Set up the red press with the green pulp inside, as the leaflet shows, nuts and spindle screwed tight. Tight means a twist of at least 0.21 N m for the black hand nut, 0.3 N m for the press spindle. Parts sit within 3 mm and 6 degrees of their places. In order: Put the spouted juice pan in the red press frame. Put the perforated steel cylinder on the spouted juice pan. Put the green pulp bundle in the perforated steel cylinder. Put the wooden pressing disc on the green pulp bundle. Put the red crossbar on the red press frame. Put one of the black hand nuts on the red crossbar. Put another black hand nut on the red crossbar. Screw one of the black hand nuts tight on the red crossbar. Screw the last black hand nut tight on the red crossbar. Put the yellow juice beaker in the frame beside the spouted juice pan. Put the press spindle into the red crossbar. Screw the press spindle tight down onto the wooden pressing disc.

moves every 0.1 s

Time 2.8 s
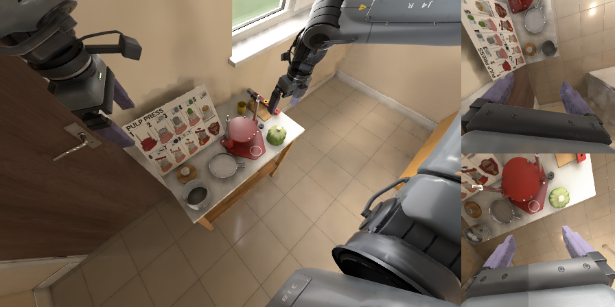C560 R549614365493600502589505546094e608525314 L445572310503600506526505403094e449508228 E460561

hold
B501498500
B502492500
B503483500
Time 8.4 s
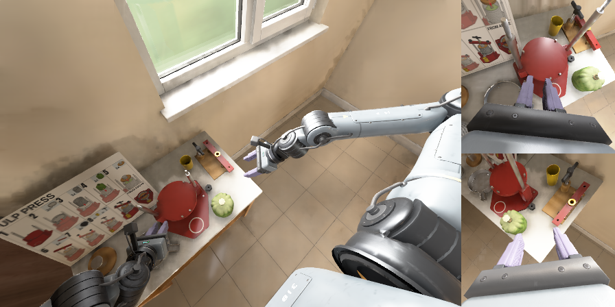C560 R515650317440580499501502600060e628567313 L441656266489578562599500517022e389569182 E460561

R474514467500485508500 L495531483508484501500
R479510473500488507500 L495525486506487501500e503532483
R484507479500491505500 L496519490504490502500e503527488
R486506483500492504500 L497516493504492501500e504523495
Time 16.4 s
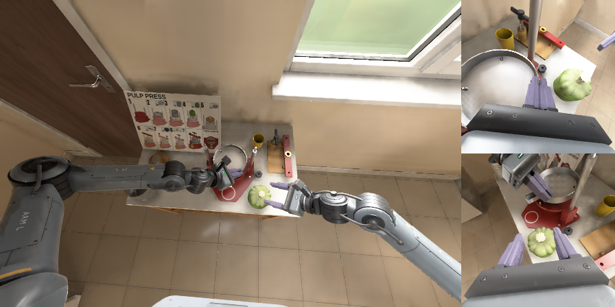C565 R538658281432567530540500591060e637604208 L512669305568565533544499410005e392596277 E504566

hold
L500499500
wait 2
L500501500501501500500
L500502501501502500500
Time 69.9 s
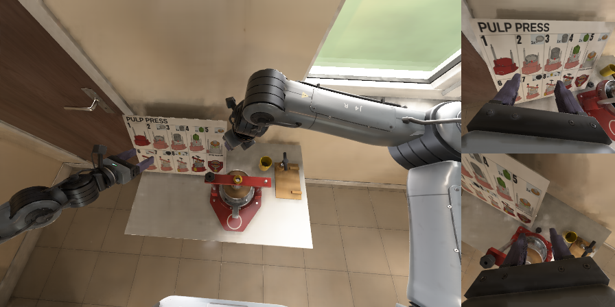C565 R505630321484596523581500559046e586558282 L420642314532561573592500460070e353567209 E504566

B512504500
hold
hold
hold
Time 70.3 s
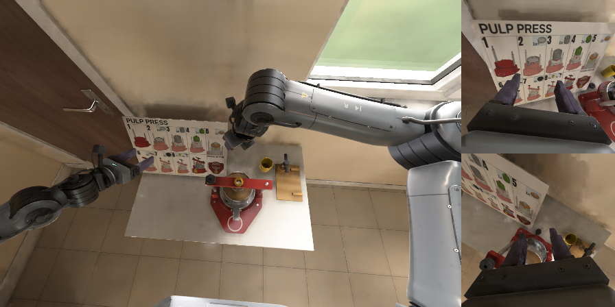C565 R505630320484596523581500559046e585558284 L420642314532561572592500460070e353567211 E504566

hold
hold
hold
R503507500498503499497e498495500
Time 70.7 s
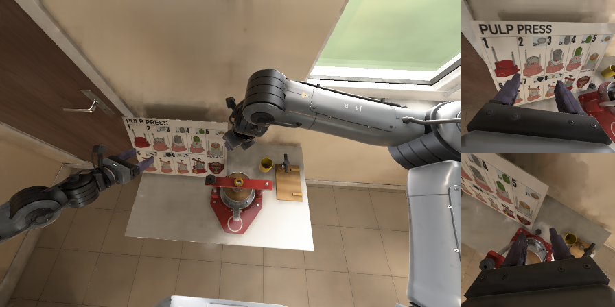C565 R505630320484596522581500559046e585558284 L420642314532561572592500460070e353567211 E504566

R506515499496506497500e494492501
R509521499494510496500e489492502
R511526498492513496500e487491502
R512528498492514496500e486491502
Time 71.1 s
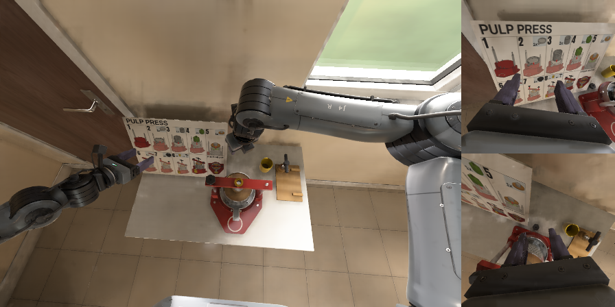C565 R509641319493599514590500544043e581555285 L420642314532561572592500460070e353567211 E504566

R511527498491514496500e484496503
R510527498491514496500e486501503
R510528498491514497500e486504503
R509528498491513498500e489510503
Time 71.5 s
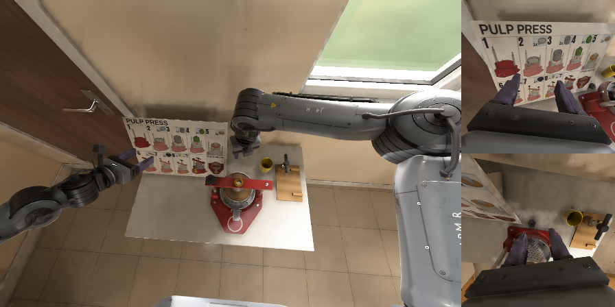C565 R514653319500600501597500524043e574554286 L420642314532561572592500460070e353567211 E504566

R508528498490513498500
R507529497490514498500
R506530497490514499500
R505532498490514500500
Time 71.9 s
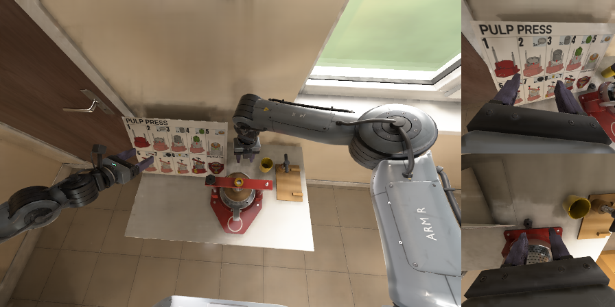C565 R516664318501599487600500505043e570564288 L420642314532561572592500460070e353567211 E504566

R503533499491514500500
R499532499491514500500
R495529499490513501500
R493525499490513502500
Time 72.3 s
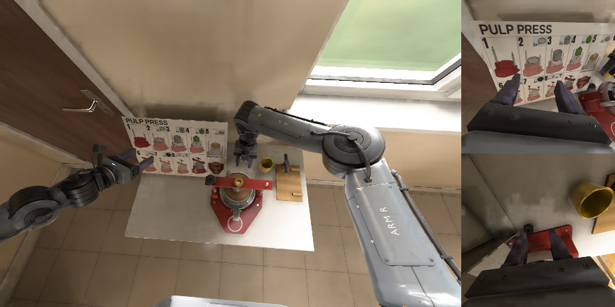C565 R516680317495595470598500481043e562577288 L420642314532561572592500460070e353567211 E504566

R492521499491514502500
R491517500491514503500
R490514500492513503500
R491510500493511503500
